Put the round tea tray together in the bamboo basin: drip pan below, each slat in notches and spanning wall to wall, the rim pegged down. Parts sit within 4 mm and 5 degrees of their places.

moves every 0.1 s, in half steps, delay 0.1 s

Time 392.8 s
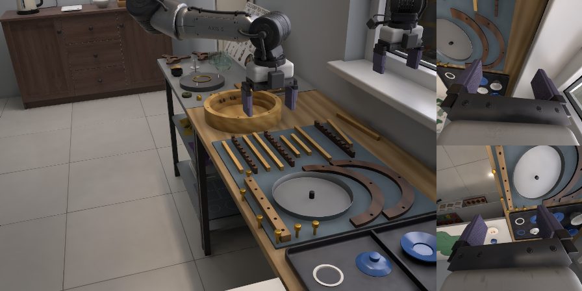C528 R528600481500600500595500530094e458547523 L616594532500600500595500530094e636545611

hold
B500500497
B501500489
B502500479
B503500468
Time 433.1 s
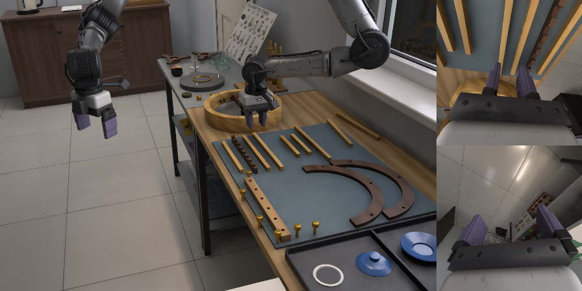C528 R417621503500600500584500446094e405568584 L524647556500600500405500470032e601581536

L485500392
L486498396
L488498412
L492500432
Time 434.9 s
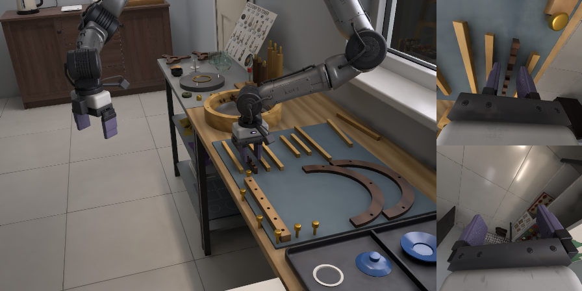C528 R417621503500600500584500446094e405568584 L519661530500600500405500470032e592581527

hold
hold
L500498500500500500468
hold
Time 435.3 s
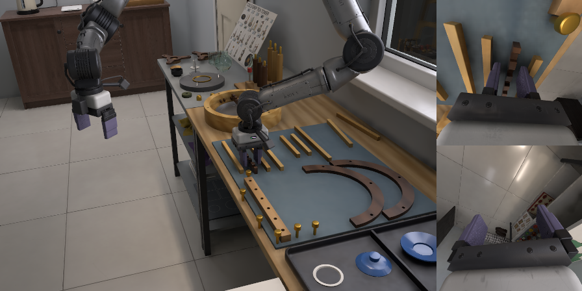C528 R417621503500600500584500446094e405568584 L519663530500600500404500470032e592581528

hold
hold
hold
hold
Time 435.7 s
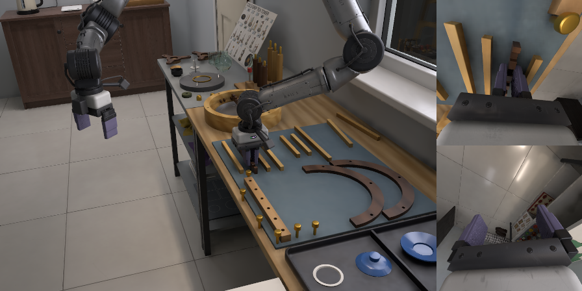C528 R417621503500600500584500446094e405568584 L519663530500600500404500470010e592581528

hold
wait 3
L500480500
L501456502
L499430513
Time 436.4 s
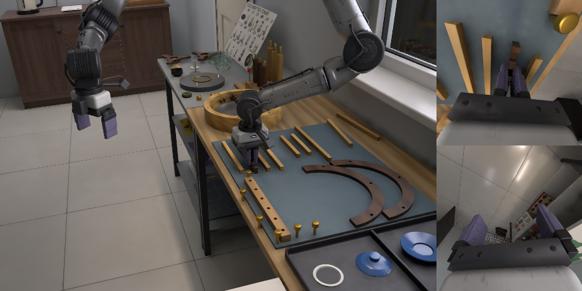C528 R417621503500600500584500446094e405568584 L519660531500600500404500470009e594580527

L497418529
L492430559
L488452587
L485476607
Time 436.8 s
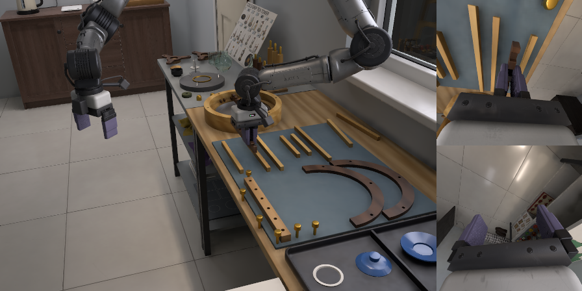C528 R417621503500600500584500446094e405568584 L518645539500600500405500470009e596580528

L486492611
L486498609
L486500609e479538571
L484500610e478536574
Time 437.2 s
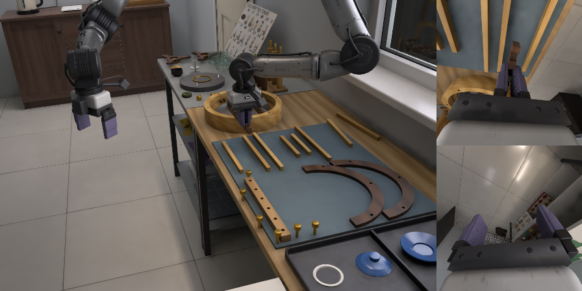C528 R417621503500600500584500446094e405568584 L514643562500600500405500470009e591588541

L486500611
L486500609
L486500609
L486500609
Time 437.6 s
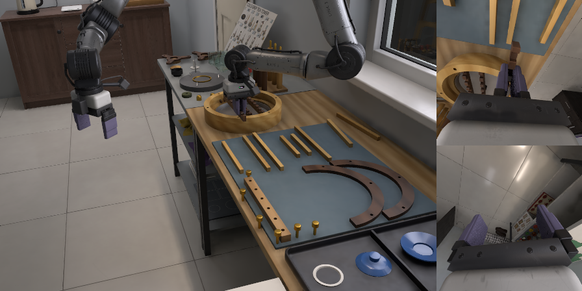C528 R417621503500600500584500446094e405568584 L511643586500600500405500470009e586594556

L486502605
L490510582
L493518557
L496520527
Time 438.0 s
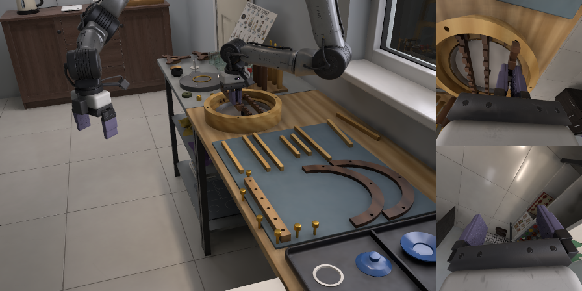C528 R417621504500600500584500446094e405569584 L508645605500600500405500470009e581596568

L499518509
hold
hold
hold
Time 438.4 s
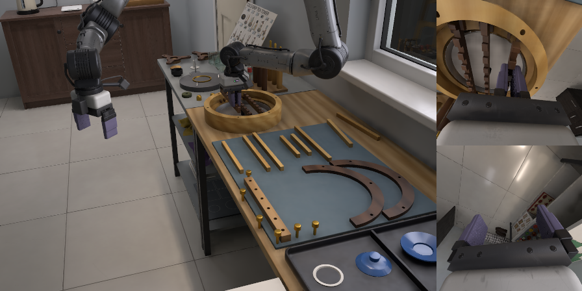C528 R417621503500600500584500446094e405569584 L508648608500600500404500470009e580596569

hold
hold
L500504500
L500508500
L500514500
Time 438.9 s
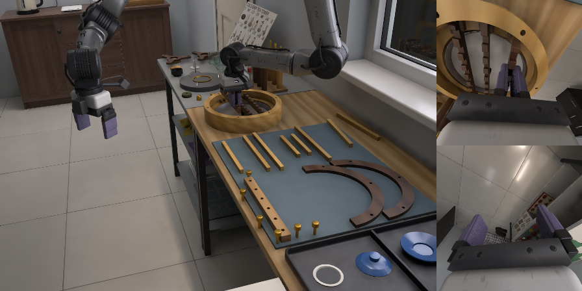C528 R417621503500600500584500446094e405569584 L508648608500600500404500470009e580596569

L500520500
L502528499
L500530500
L500526500
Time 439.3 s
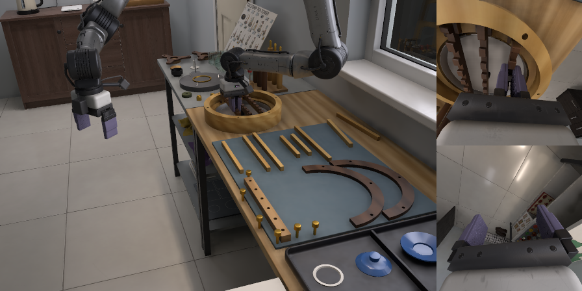C528 R417621503500600500584500446094e405569584 L508654608500600500404500470009e580597569

L500522500
L500516500
L500510500500500500513
hold
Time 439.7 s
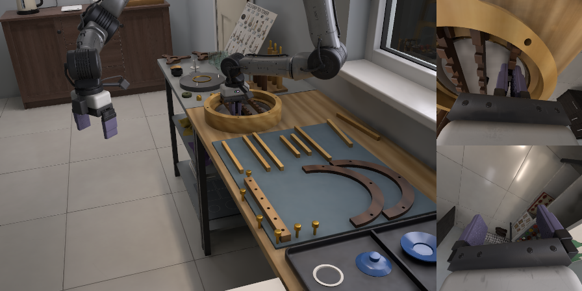C528 R417621503500600500584500446094e405569584 L508657608500600500404500470009e579597569

hold
hold
hold
hold
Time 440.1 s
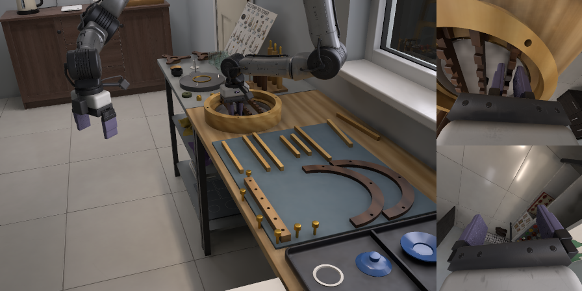C528 R417621503500600500584500446094e405569584 L508658608500600500404500470022e579597569

hold
hold
L500482500
L502462495
L510452472
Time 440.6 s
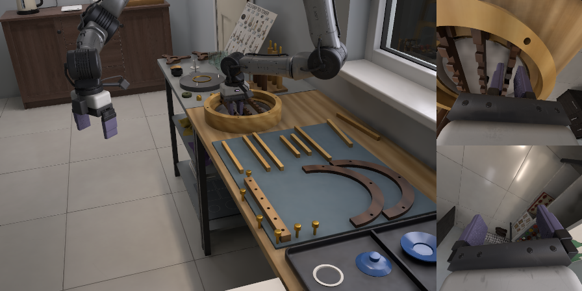C528 R417621503500600500584500446094e405569584 L508654607500600500404500470022e580596569

L521454446
L533472420
L538490407500500500510
L540500400
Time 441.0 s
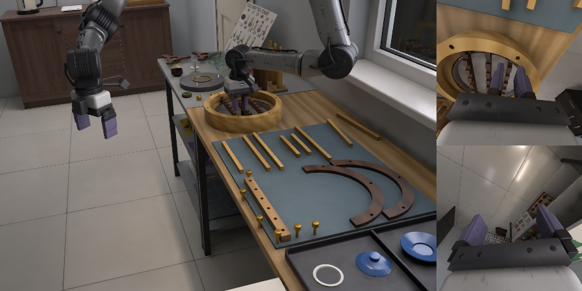C528 R417621503500600500584500446094e405569584 L515647593500600500405500470022e588593558

L538500401
L538500401
L538500403
L540500402
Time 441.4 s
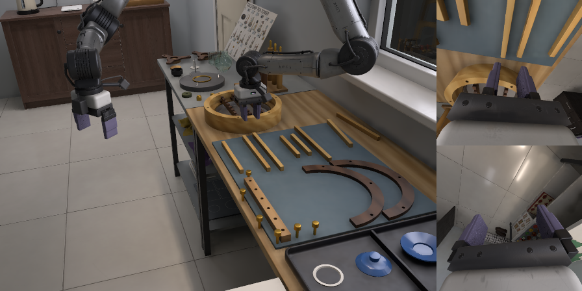C528 R417621503500600500584500446094e405569584 L523647572500600501405500470032e598585543

L540500402
L538500403
L538500403
L538500403
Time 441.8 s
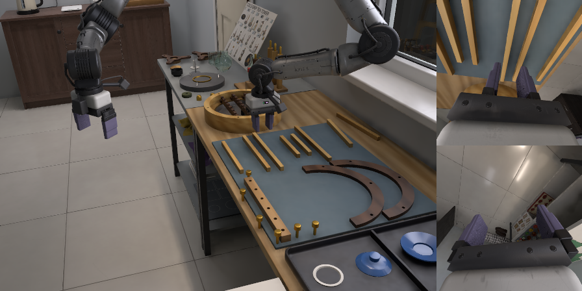C528 R417621503500600500584500446094e405569584 L531647551500600501404500470032e606574531

L538502407
L531500423
L522500442
L513500462
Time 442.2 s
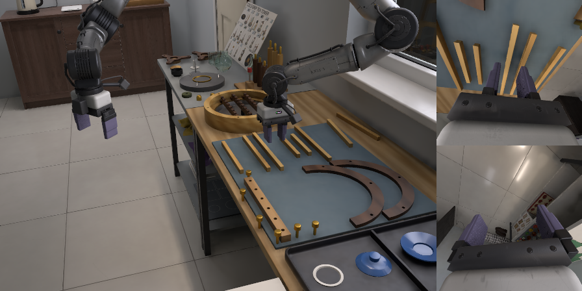C528 R417621503500600500584500446094e405569584 L538647534500600501404500470032e611565523

L509500479
hold
hold
hold
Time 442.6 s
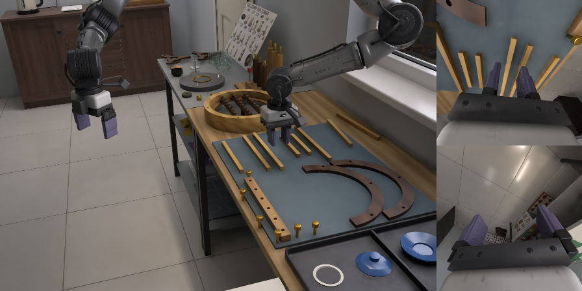C528 R417621503500600500584500446094e405569584 L539647532500600500405500470032e611564522

hold
L500500500
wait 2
L498518505
L495536509
L494554511
L495560509
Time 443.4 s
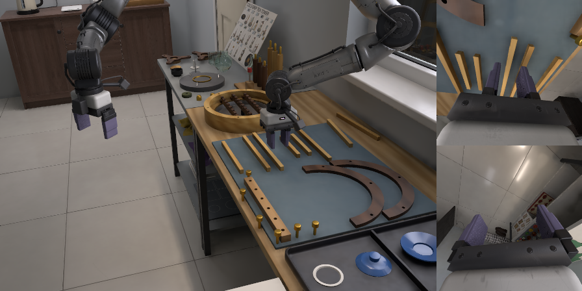C528 R417621503500600500584500446094e405569584 L539652533500600501405500470032e609568524

L498554505
L499540503
L502522499
hold
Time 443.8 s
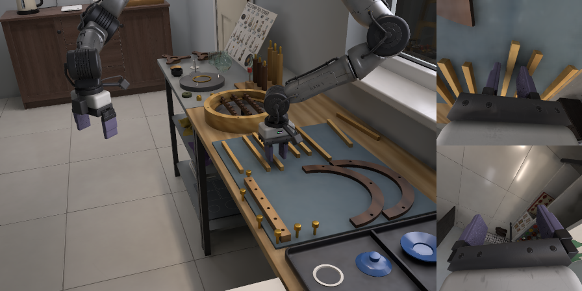C528 R417621503500600500584500446094e405569584 L538663534500600501405500470032e606572526

hold
L500500500500500500468
hold
hold
hold
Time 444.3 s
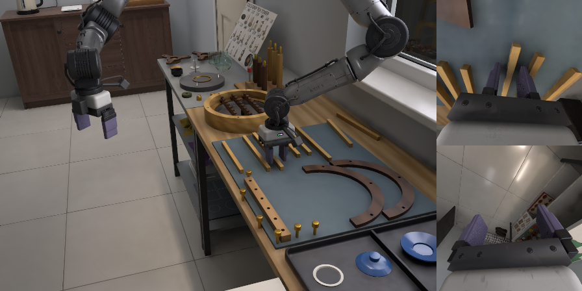C528 R417621503500600500584500446094e405569584 L538663534500600501405500470029e606572526

hold
hold
hold
hold
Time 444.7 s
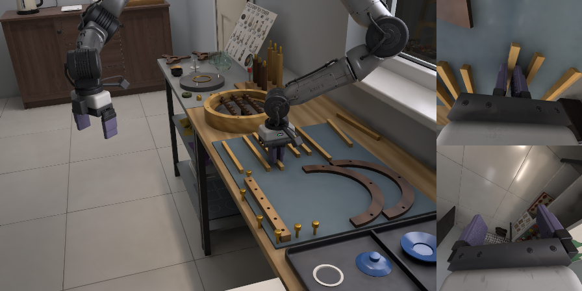C528 R417621503500600500584500446094e405569584 L538663534500600501405500470011e606572526

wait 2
L500478500
L499454503
L496428510500506500500
L488414524500512500500
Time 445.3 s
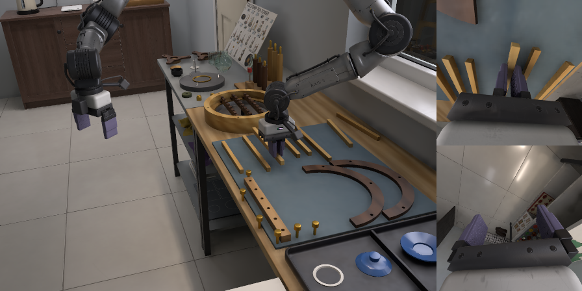C528 R417621503500600500584500446094e405569584 L538654535500600500404500472011e609568524

L476428548500524500500
L469454568500534500500
L463480580500538500500
L463494580500540500500
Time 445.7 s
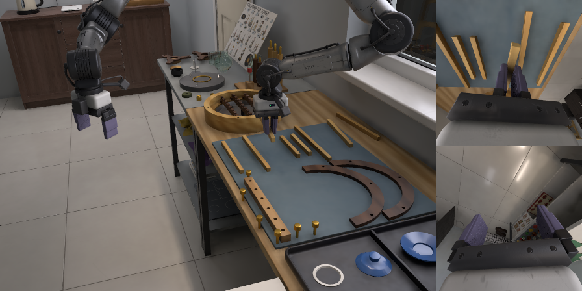C528 R417621503500600500584500446094e405569584 L532643547500600500400500493011e606571525

L463498580500540500500
L465500579502538499500
L465500579502538499500
L465500579500540500500
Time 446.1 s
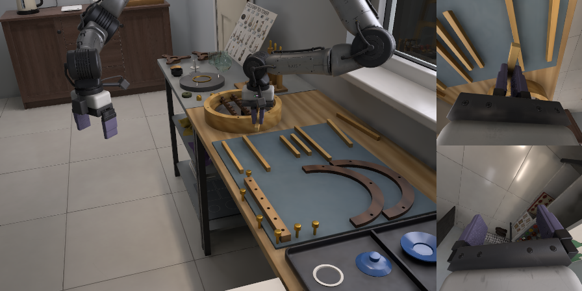C528 R417621503500600500584500446094e405569584 L524643564500600500403500522011e597580530

L465500579500540500500
L465500579502538499500
L465500579502538499500
L465500579501538502500
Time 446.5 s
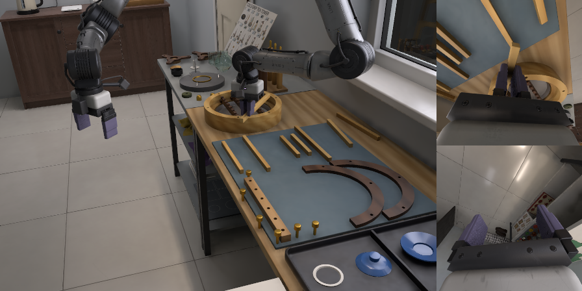C528 R417621503500600500584500446094e405569584 L517643581500600500413500549011e585589536

L465500579500538500500
L465498579500538500500
L465498579502540499500
L465500579502540499500
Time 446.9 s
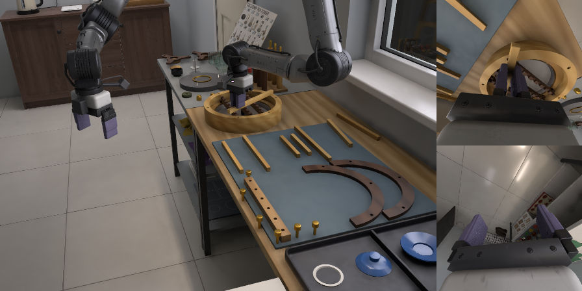C528 R417621503500600500584500446094e405569584 L509643597500600500431500572011e571595544

L464500577500538500500
L465500579500538500500
L465498579502538499500
L467500574502538499500
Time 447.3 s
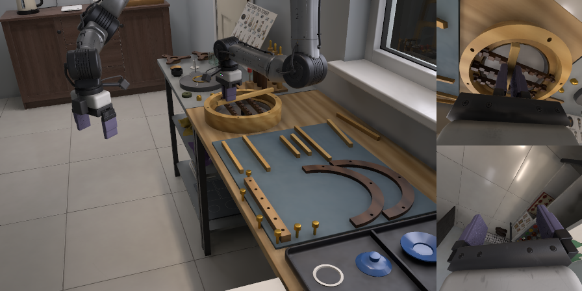C528 R417621503500600500584500446094e405569584 L501643614501600500454500589011e555599553

L473510561501530502500e452504541
L481518544501522502500e470502533
L493520525
L496518506502504499500
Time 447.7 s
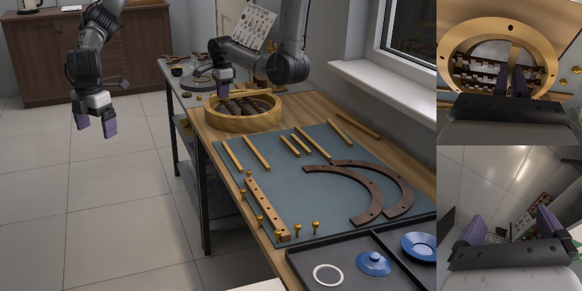C528 R417621504500600500584500446094e405568584 L497646624500600500470500595011e548599559

hold
L499502498500500500500
hold
hold
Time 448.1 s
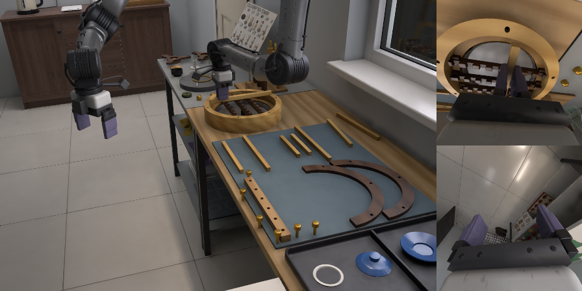C528 R417621503500600500584500446094e405568584 L497648624500600500470500596011e548599559

hold
L502504499
L502508499
L502514499
L502520499
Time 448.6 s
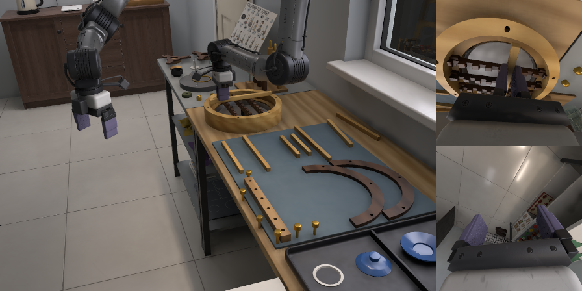C528 R417621503500600500584500446094e405568584 L497649624500600501470500596011e548599559

L502522499
L500520500
L500516500
L500510500500500500510
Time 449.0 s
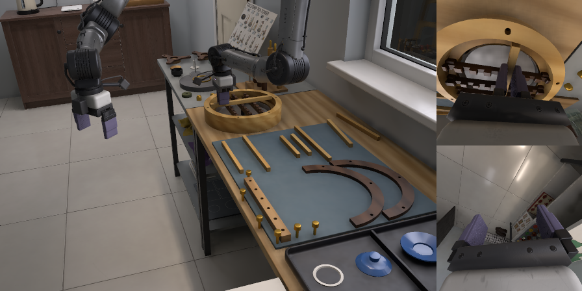C528 R417621503500600500584500446094e405568584 L497653624500600500470500595011e548599560

L500504500500500500508
hold
hold
hold
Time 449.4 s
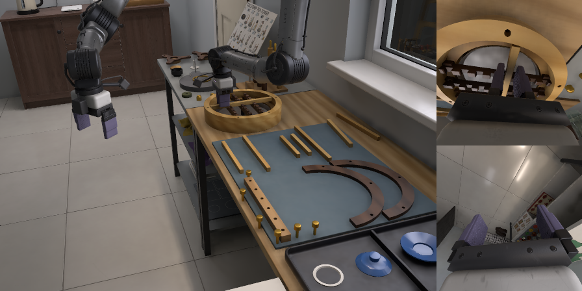C528 R417621503500600500584500446094e405568584 L497654624500600500470500595019e548599560

hold
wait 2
L501480497
L508462493500496500500
L527464470500484500500
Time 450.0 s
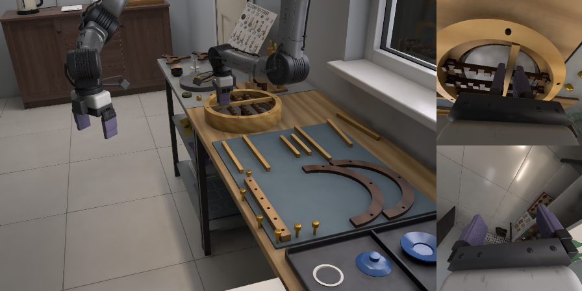C528 R417621503500600500584500446094e405568584 L498650623500600501469500595019e549599559

L552480447500470500500
L567492432500462500500
L570500429500460500500
L569502429497460499500
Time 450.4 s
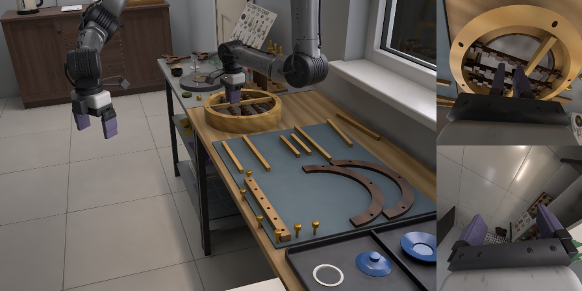C528 R417621503500600500584500446094e405568584 L510647610500600501447499585019e565597549

L569500429499462498513
L569500429500462500500
L569502429500460500500
L569502429500460500500
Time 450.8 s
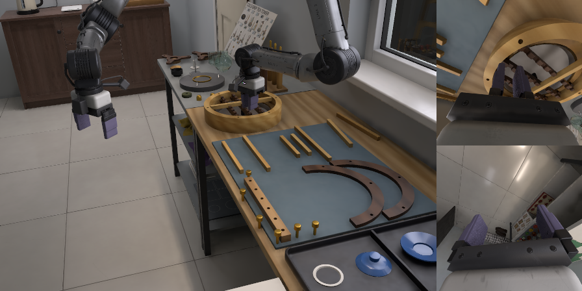C528 R417621503500600500584500446094e405568584 L525647595500600501425500566019e585590540

L569500429500462500500
L569500429498462501500
L569500429497460499500
L569500429499460498500
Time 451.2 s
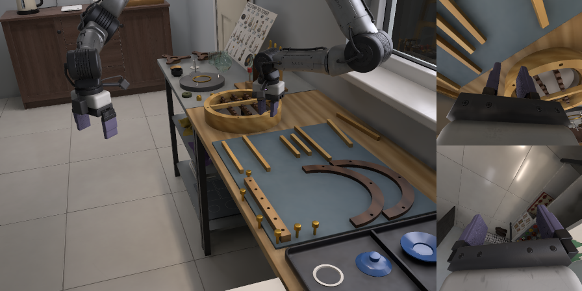C528 R417621503500600500584500446094e405568584 L540647580500600500409500541032e602578533

L569500429500460500500
L569500429500462500500
L569500429500462500500
L569500429500462500500
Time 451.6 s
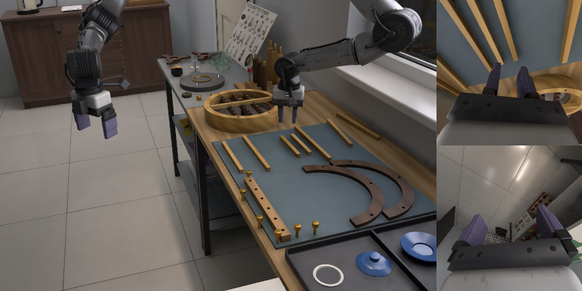C528 R417621503500600500584500446094e405568584 L554647565500600500401500513032e616563527

L569500429500460500500
L567500430500460500500
L566500433500462500500
L559500442500468500500
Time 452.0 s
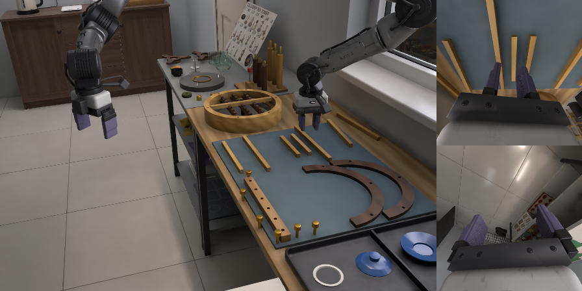C528 R417621503500600500584500446094e405568584 L569647551500600501401500484032e624548522

L546500453498474501500
L529500471500484500500
L515500483500492500500
hold
